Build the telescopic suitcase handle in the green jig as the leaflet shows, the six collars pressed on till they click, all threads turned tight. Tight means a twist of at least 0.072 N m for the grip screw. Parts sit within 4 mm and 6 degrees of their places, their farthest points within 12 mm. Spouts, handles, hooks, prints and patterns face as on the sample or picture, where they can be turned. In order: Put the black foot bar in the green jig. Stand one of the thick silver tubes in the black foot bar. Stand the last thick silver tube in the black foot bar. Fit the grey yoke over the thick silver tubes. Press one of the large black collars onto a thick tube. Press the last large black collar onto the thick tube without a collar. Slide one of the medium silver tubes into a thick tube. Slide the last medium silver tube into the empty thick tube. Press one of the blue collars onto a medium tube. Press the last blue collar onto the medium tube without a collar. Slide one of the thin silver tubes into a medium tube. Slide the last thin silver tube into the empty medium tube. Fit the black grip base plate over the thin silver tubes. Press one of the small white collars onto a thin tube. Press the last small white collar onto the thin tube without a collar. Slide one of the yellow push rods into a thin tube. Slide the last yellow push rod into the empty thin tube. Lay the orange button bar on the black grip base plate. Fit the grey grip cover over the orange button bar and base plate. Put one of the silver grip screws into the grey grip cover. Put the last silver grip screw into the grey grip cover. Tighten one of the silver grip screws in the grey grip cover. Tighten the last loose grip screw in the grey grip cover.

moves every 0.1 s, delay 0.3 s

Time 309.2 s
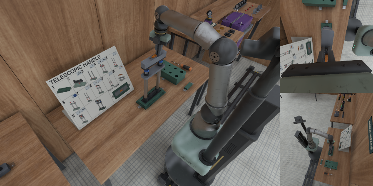C548 R531644462500600500577500436007e583590388

R499513499500530499500
R500513499499530499500e490502493
R500513500499530499500
R499513500499530499500
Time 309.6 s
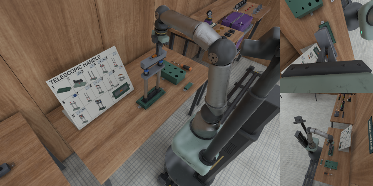C548 R531644462500600501536501407007e582590386

R500513500499530500500
R499513499499530499500
R499513499499530499500
R499513500499530499500
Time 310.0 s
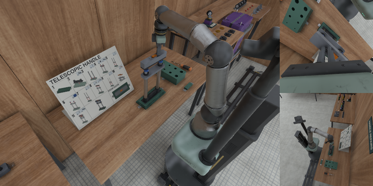C548 R532644462500600500498500400007e578591384

R500513500499530499500
R499513500500530499500
R499513499500525499500
R499513499499514500500
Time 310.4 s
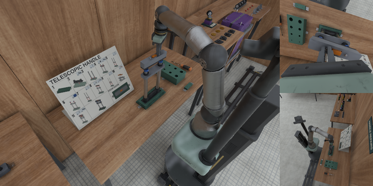C548 R532643462500600500454500411007e572593381

hold
hold
hold
hold
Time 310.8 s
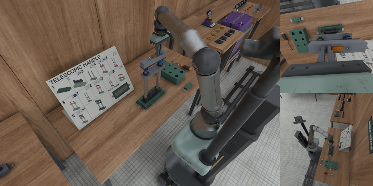C548 R532644462500600501427500432007e566595379

R499507500
R499501500499499499500
R500500499499495499500
R500500500500491500500
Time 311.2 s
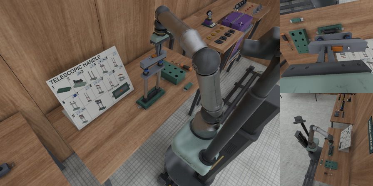C548 R532643462500600501426500432007e566595379

hold
R500501500500498500500
hold
hold
